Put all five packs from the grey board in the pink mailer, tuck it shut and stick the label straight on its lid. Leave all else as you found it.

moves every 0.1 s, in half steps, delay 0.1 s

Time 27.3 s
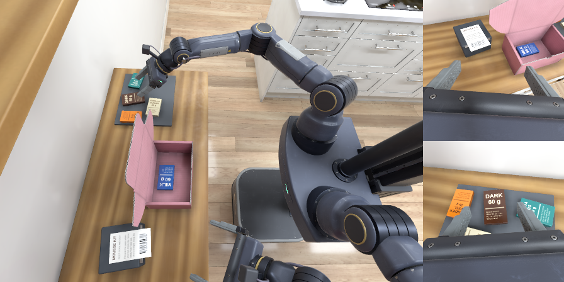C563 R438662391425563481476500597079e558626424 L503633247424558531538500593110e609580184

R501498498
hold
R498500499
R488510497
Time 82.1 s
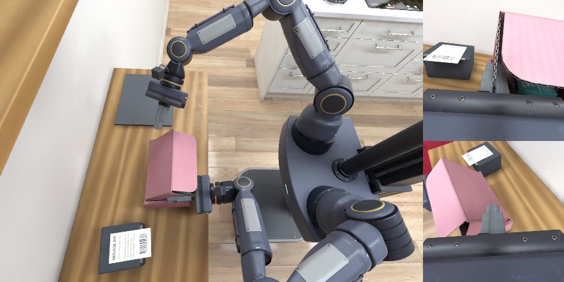C563 R468636325476560423405500530000e552578399 L477657281400504492492495600003e534613220

R519516441504470500500
R522516461502482501500
R523516481500490500500 L501500498502498501523
R514510497
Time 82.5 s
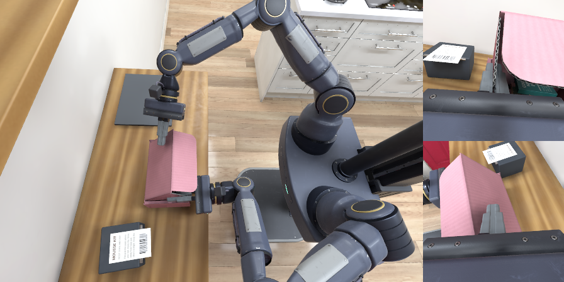C563 R472640317488561422401500515000e547581396 L477657281400503492492495600003e534613220

hold
hold
hold
hold
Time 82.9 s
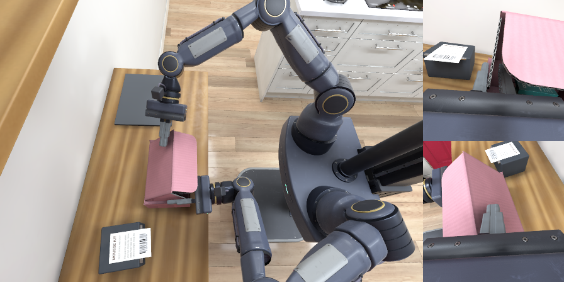C563 R473640317488561421401500515000e547581396 L476658281400503491491494599026e533613220

R503500499 L506496500
L531496504
L556496505
L569494506500504496500
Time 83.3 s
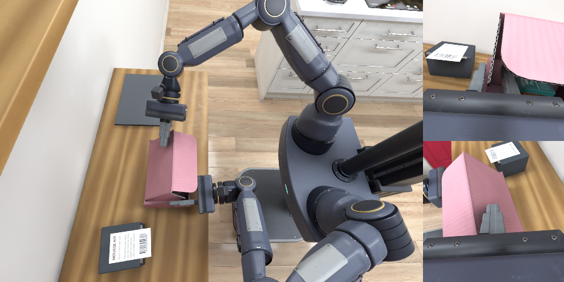C563 R473640317488561422401500515000e547581396 L482657282400504491491494599026e533614221

L568490503499506491500
L563486499498510484500
L555484498494512476500
L550478498493516469500
